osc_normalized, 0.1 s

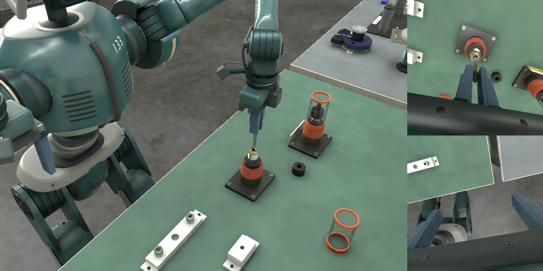R 257 -282 343, 0 0 -100, 0 -100 0, 110. L 376 221 191, 0 0 -100, -11 99 0, 9. Base. Camera 707 -419 767, -46 61 -65, 80 60 0

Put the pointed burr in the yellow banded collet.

[0.000, 0.000, 0.000, 0.000, 0.000, 0.000, -1.00, 0.002, 0.001, -0.035, 0.000, 0.000, 0.000, 1.00, 0.000, 0.000, 0.000]
